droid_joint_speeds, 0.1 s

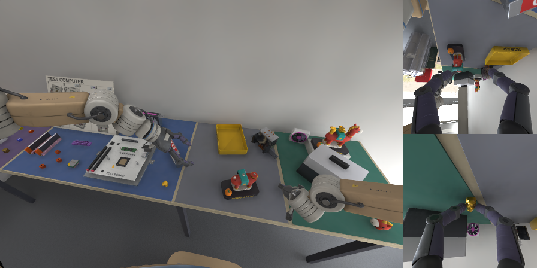R joints 67 32 -115 92 -40 -60 71, 460 -303 22, 59 -25 -77, 38 92 0, 17, tips 0 -15 146, 0 19 146. L joints 87 45 -103 104 -35 4 -14, 442 126 201, 21 -63 -74, 95 31 1, 72, tips 0 45 146, 0 -44 147. Torso joints 589. Base. Camera 98 15 659, 69 13 -71, 18 -98 0

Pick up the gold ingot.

[0.00, 0.00, 0.00, 0.00, 0.00, 0.00, 0.00, 0.90, 0.000, 0.019, -0.012, 0.000, -0.037, -0.017, 0.00, 0.00, 0.00, 0.00, 0.00, 0.00, 0.00, 0.43, 0.000, 0.000, 0.000, 0.000, 0.000, 0.000, 0.000, 0.000, 0.000, 0.00]
